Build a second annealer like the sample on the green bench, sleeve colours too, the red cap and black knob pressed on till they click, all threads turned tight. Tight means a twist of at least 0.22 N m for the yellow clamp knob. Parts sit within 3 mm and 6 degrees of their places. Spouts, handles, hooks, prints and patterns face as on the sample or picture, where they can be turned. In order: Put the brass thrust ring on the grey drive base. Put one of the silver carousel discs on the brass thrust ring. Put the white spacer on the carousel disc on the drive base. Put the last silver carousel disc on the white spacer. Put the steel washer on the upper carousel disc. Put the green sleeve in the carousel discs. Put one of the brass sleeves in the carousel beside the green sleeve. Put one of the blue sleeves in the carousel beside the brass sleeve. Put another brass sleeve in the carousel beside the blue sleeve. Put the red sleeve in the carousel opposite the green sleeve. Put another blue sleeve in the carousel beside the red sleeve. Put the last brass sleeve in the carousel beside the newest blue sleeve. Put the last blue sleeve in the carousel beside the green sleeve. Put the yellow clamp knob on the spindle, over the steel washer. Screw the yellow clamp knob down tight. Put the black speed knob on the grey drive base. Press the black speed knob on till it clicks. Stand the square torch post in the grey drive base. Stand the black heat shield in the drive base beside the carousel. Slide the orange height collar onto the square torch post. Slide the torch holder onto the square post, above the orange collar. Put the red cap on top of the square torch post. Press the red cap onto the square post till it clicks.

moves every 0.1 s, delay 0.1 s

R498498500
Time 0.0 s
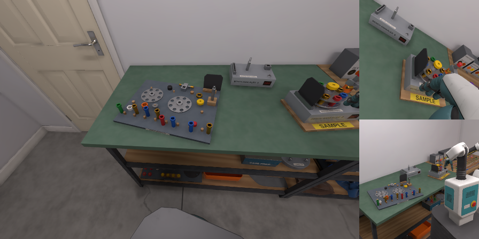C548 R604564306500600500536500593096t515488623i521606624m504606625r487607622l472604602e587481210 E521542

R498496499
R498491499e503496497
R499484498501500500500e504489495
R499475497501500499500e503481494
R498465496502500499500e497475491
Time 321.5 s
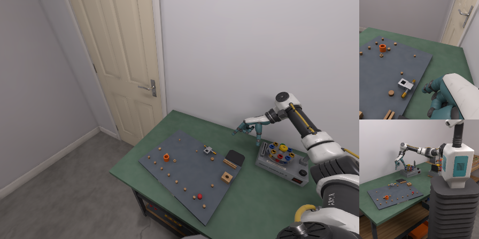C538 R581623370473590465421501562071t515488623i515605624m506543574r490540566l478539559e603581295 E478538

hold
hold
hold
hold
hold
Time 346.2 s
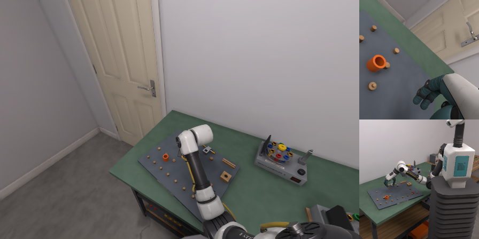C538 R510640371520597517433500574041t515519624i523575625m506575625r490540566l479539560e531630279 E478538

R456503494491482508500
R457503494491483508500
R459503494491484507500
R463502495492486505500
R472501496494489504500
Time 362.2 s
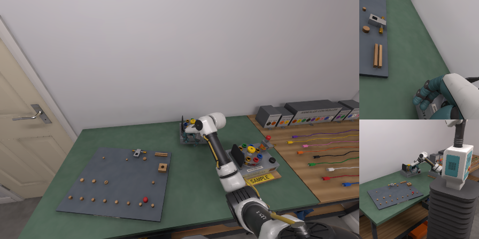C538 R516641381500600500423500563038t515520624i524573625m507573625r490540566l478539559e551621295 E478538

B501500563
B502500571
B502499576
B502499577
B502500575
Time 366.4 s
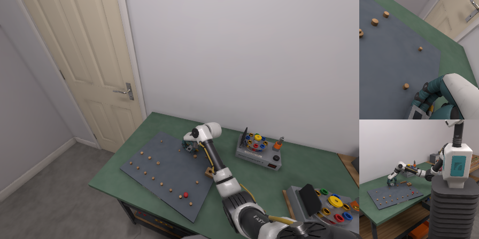C538 R514656382500600500422500563023t515528624i524565625m507565625r490540561l479539555e548624292 E478538

R500467499r500501497l500501498
R501453499500501500500
R506443499500505500500
R513442498500510500500t501520494r500501499l500501499
R521452498500516500500
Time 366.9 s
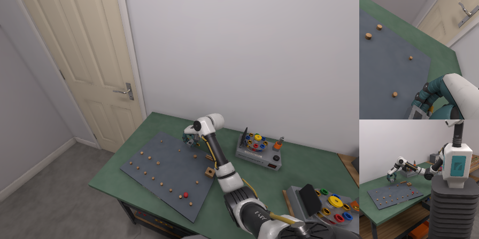C538 R515640381500600500423500564023t515528624i523566625m506565625r490541557l479540552e550621296 E478538

R527466497500519500500
R530480497500521500500r499501499l500501499
R530489497500522500500
R529493497500522500500
R529494498500521500500
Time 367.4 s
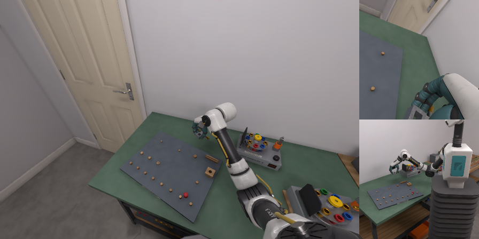C538 R527626381500600500446500584023t515528624i523565625m506565625r490542556l478542551e561618296 E478538

R529495498500521499500
R529495498500521499500
R530495497500522499500
R530494497500522500500
R529494497500522500500
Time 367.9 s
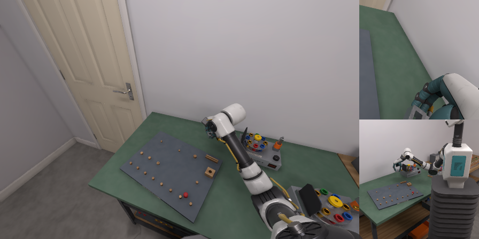C538 R542624380500600500479500598023t515528624i523565625m506565625r490542556l478542551e572616292 E478538

R529494497500522500500
R529495498500521499500
R530495498500521499500
R530495498500522500500
R530494497500522500500
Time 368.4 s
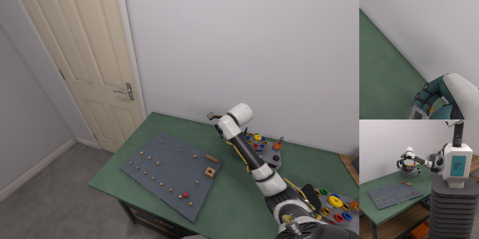C538 R556622379500600500514500599023t515528624i523565625m506565625r490542556l478542551e580612290 E478538

R529494497500522500500
R529494497500522499500
R529494498500522499500
R529495498500521499500
R529494498500521500500
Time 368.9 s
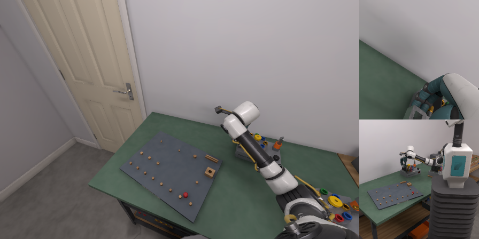C538 R570621378500600500548500588023t515528624i523565625m506565625r490542556l478542551e586608289 E478538

R529495498500521500500t500520494m500490496r500501500
R529494498500522500500
R529495498500522499500
R529494497500522499500
R529494497500521499500
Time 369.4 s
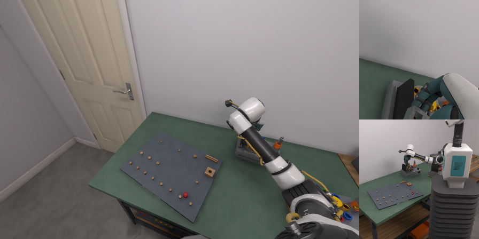C538 R584619378500600500576500566023t514528624i523565625m506565625r490543556l478542551e590603291 E478538

R530494498500522500500
R530495498500522500500
R529495498499522500500
R529494497500521500500
R529494497500521500500
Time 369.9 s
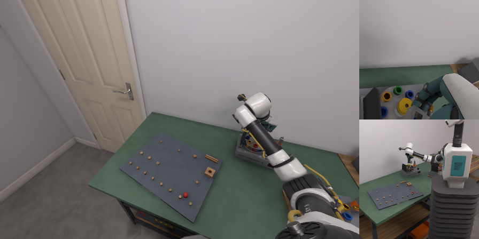C538 R597618377500600500592500538023t514528624i523565625m506565625r490543556l478542551e590600294 E478538

R530494497500521499500
R529494497500522499500
R529494498500522499500
R529494498500522500500
R529494498500521500500
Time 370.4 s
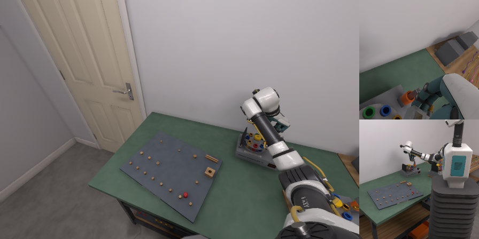C538 R613616376500600500600500500023t514528624i523565625m506565625r490543556l478542551e588597300 E478538

R530494497500522500500
R529494497500522499500
R528495497500521499500
R524498497500518499500
R516504497500512499500
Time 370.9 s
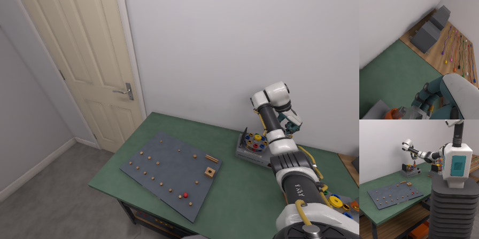C538 R626614375499600500595501469023t514528624i523565625m506565625r490543556l478542551e582590309 E478538

R508509497500507500500
R502508497
hold
R499498498t502520494
hold
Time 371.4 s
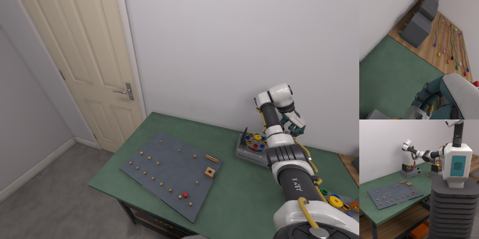C538 R632617375499600500589500455023t514528624i523565625m506565625r490543556l478542551e580587312 E478538

hold
R499502499500501499500
R498506499499502499500
R498510499499503499500
R498511499
R499510498
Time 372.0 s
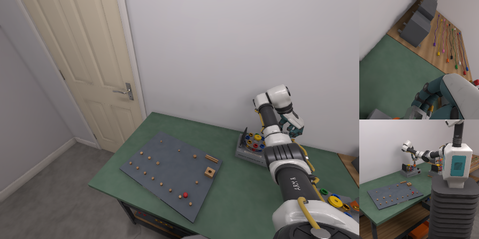C538 R632619375500600499588499453023t514528624i523565625m506565625r490543556l478542551e578587314 E478538

R499507498
R500505497
R499504498
hold
hold
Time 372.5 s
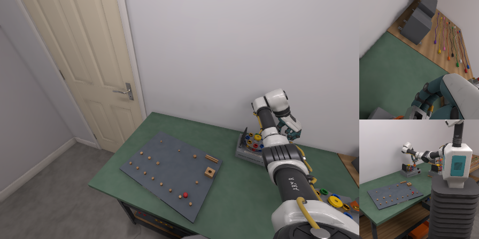C538 R632624375501600499588499452023t514528624i523565625m506565625r490543556l478542551e577588314 E478538

hold
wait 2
R499497497
R499497496
hold
hold
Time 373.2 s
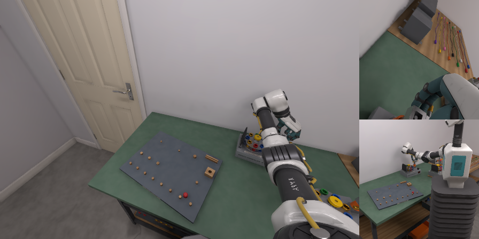C538 R632624375501600499588499452023t514528624i523565625m506565625r490543556l478542551e577589313 E478538

hold
R498503498
R498508498
R498516498t503520494
R499518498
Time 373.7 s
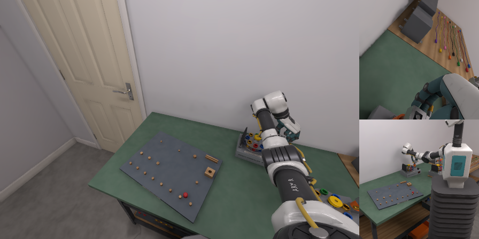C538 R631627375501600499588499452023t514528624i523565625m506565625r490543556l478542551e577589313 E478538

R499516497
R499509498
R499503498
hold
hold
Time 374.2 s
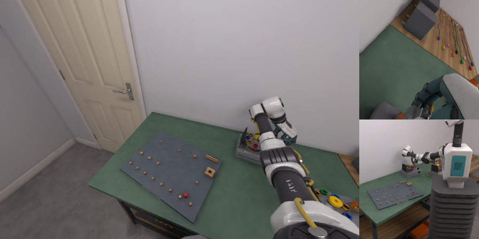C538 R631633375501600499588499452023t515528624i523565625m506565625r490543556l478542551e576591313 E478538

Rt501515496i499492498m500492497
R499498498500499500500t500505499i500497499m500497499
Rt500499500i500501500m500501500
R499497497t500497500i500503500m500503500
R499491497500501500500t500496500i500505500m500505500
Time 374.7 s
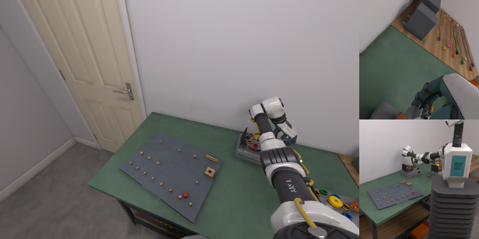C538 R631633375501600499588499453025t515526624i523566625m506566625r490543556l478542551e576591313 E478538

R499482497t500495500i500506500m500506500r500498503l500498504
R499466498t500497500i500504500m500504500r500497504l500499503
R499456499500499500500t500501500i500499500m500499500r500498506l501498505
R497458507500493500500l501499503
R493471515501486500500
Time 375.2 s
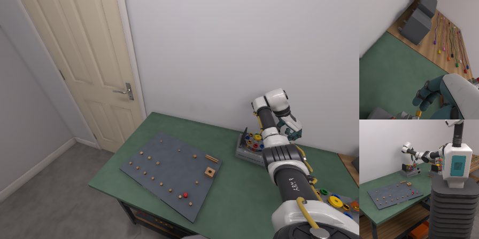C538 R631621375501600499588499453034t515522624i523571625m506571625r490540561l478540555e577589313 E478538

R489488519501481500500r500500502l500500502
R486498517501479500500r500500502
R482504512500478500500r500500502l500500502
R479504507501478500500r500500502
R474504500501478500500l501500502
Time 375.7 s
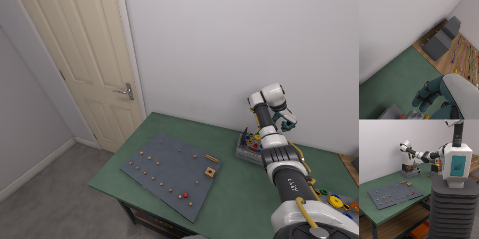C538 R626618383501600499598499483031t515523624i523570625m506570625r490540565l478539558e577589313 E478538

R471503494501479500500
R465504488500478501500
R462505484500478501500
R459505480500478501500
R458506478500479500500
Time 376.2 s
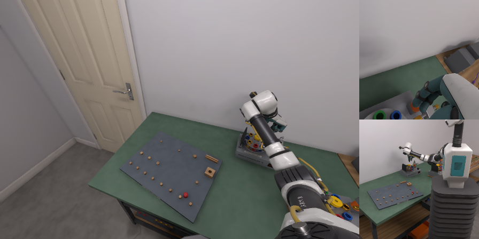C538 R611621380501600500598499518031t515523624i523570625m506570625r490540566l479539560e586599300 E478538

R456507475499478500500
R454509474499478501500
R452510472499478501500
R450512470500479501500
R448515468500479501500
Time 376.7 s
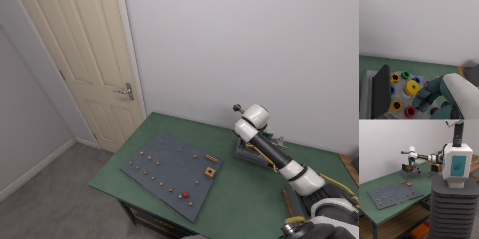C538 R590625369501600500586499551031t515523624i523570625m506570625r490540566l479539560e599598285 E478538

R448516467500480501500
R448518466500481501500
R449519465500482500500
R450521465500484500500
R452521465499485500500
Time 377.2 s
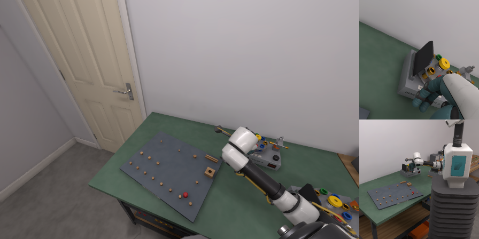C538 R566634353501600501565499576031t515523624i523570625m506570625r490540566l479539560e594611272 E478538

R455521466499487500500
R460520468500489500500
R469516475500492500500
R479510483500494500500
R489504492
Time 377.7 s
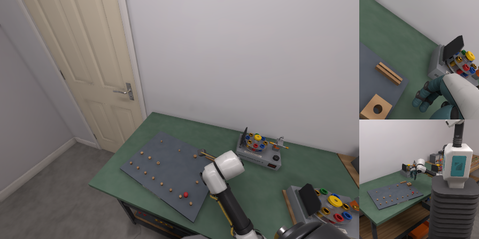C538 R549643339501600500551499586031t515523624i523570625m506570625r490540566l479539560e562633253 E478538

hold
R499500500
hold
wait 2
R498499500
R498500502
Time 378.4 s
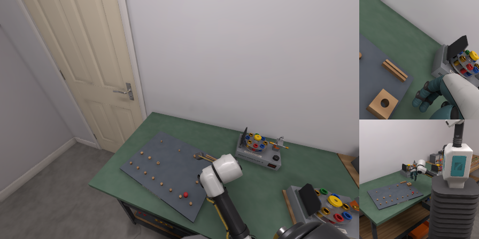C538 R547644338500600500549499587031t515523624i523570625m506570625r490540566l479539560e558634249 E478538

R498500502
hold
hold
hold
B497501506
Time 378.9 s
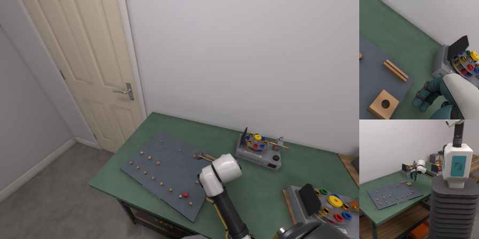C538 R547644338500600500549499587031t515523624i523570625m506570625r490540566l479539560e557634250 E478538

B491503519
B483506536
R499498497500500500500 B475509551
B468511563
B464512570
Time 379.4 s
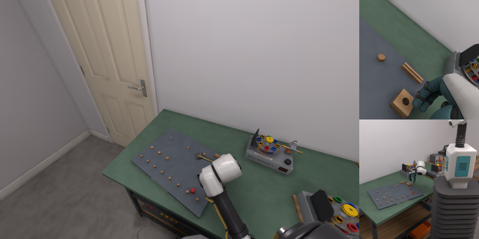C538 R547644337500600500549500587031t515523624i523570625m506570625r490540566l479539560e557634248 E478538

R499498499 B463512573
B465511571
B469510564
B475508552
B483506536
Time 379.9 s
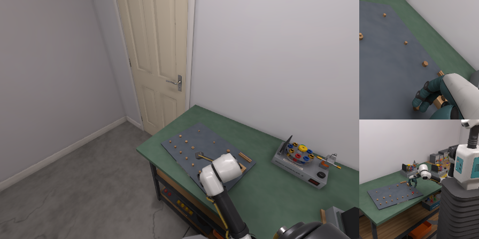C538 R547644339500600500549500587031t515523624i523570625m506570625r490540566l479539560e558634251 E478538

B492503518
hold
hold
hold
hold
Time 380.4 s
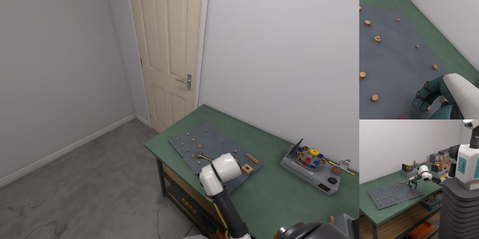C538 R547644338500600500549500587031t515523624i523570625m506570625r490540566l479539560e557634250 E478538

hold
hold
hold
hold
R499503501
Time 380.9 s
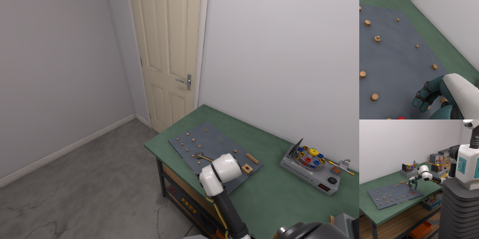C538 R547644338500600500549500587031t515523624i523570625m506570625r490540566l479539560e557634250 E478538

R499507501
R499514500
R498518500
R498521500
R499520500
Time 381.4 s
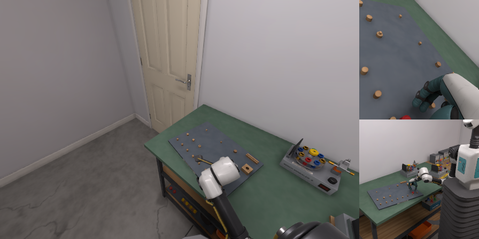C538 R547650338500600500549500587031t515523624i523570625m506570625r490540566l479539560e557634247 E478538

R499517500
R499512500
R499506500
hold
R499499500
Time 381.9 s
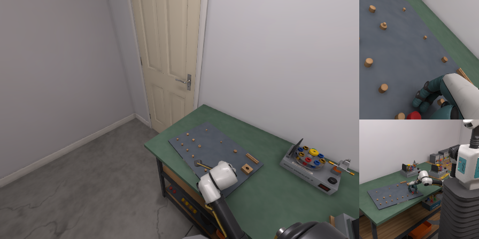C538 R547657338500600500549500587031t515523624i523570625m506570625r490540566l479539560e557634244 E478538

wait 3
Rt500505500i500496500m500495500
hold
Ri500496500m500495500
Rt500504500i500496500m500495500
Rt500504500i500496500m500495500
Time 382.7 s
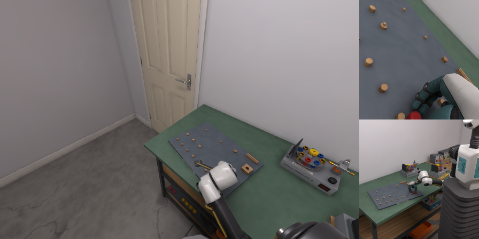C538 R547657338500600500549500587022t515528624i523565625m506564625r490540566l479539560e557634244 E478538

Rt500504500i500496500m500495500
Rt500504500i500496500m500495500
Rt500499500i500496500m500499500
Rt500502499i500499500m500498499
Rt500508498i500498499m500497498r500500499l500500499
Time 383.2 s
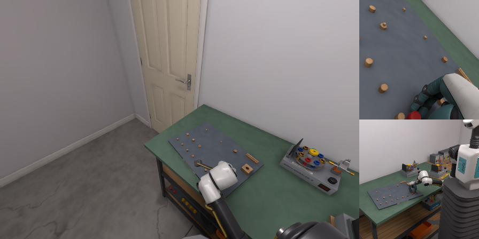C538 R547656338500600500549500587015t515530625i524560626m506560626r490540566l479539560e557634244 E478538

Rt501513496i499497498m500495497r500500497l500500497
Rt501510497m500496498
Rt501509498r500500497l501500497
Rm499495498r500500497l501501498
R499497500l501501498
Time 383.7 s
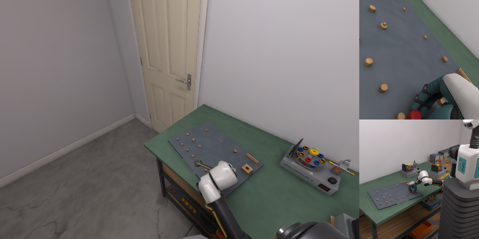C538 R547657338500600500549500587013t515532624i523561625m507559625r490540562l479539556e557634244 E478538

R499492500r500500497l500500498
R500485501
R505475508r500501497l500500498
R512469516500501500500
R524469529500502500500
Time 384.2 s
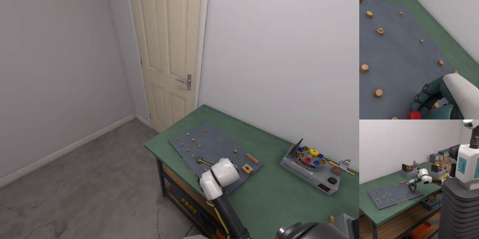C538 R548650340500600500549500587013t515532624i523561625m506559625r490540558l479540553e559633247 E478538

R532475538r500501498l500501498
R538479543500502500500
R539481542500502500500
R540481541500503500500t500510497i500495499r499502499l500501500
R540480540t500511497m500495498l500501500
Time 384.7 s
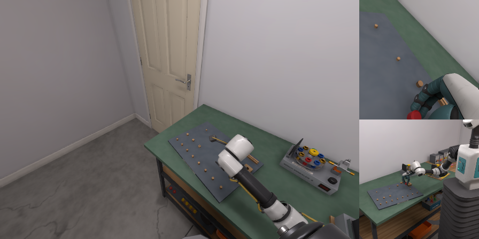C538 R564640357500600500552500586013t515532624i523561625m506559625r490542556l478541551e587618267 E478538

R540480539500502500500t500512496i499494498m500494498
R542481539501502499500
R543481538501503500500
R544482537
R545481536500502500500
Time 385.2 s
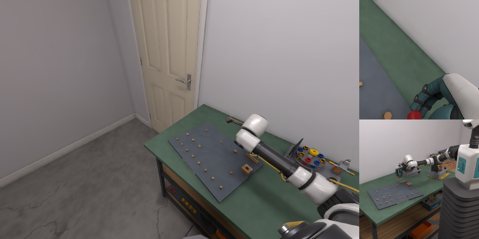C538 R585632376500600500555500583012t515533624i523561625m506559625r490543556l478542551e603595280 E478538

R545482535500502499500
R545483533501502499500
R547483533501502499500
R549483532501502499500
R548484531500502499500
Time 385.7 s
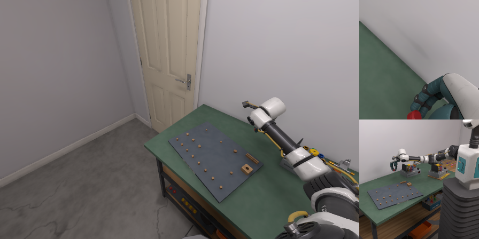C538 R607624392499600500558500582012t515533624i523561625m506559625r490543556l478542551e599592290 E478538

R545485528
R539487525500501499500
R528490518
R518493511
R507496504
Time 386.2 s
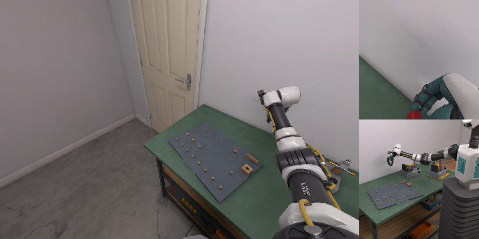C538 R626618404499600500560501580012t515533624i523561625m506559625r490543556l478542551e586587308 E478538

hold
hold
hold
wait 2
R499498497
hold
